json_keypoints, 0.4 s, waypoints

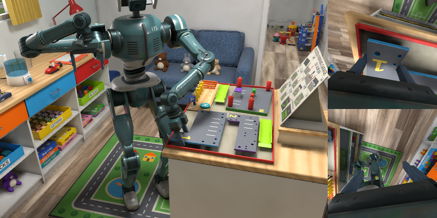R 239 -313 347, 0 -1 -100, -19 -98 1, 110. L 515 29 27, 23 25 -94, -75 67 0, 75. Base. Camera 1575 -523 800, -82 35 -46, 41 91 -3
{"right": {"points": [239.4, -311.9, 467.1, 251.4, -248.9, 346.7, 226.3, -376.4, 347.6]}, "left": {"points": [487.0, -1.8, 139.3, 479.2, 60.3, 26.5, 550.0, -2.9, 26.7]}, "base": [0.0, 0.0, 0.000]}

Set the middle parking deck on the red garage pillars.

{"right": {"points": [239.2, -311.7, 467.2, 251.2, -248.7, 346.7, 226.1, -376.2, 347.7]}, "left": {"points": [486.4, -1.9, 142.9, 482.6, 56.9, 30.1, 545.6, 0.1, 30.2]}}
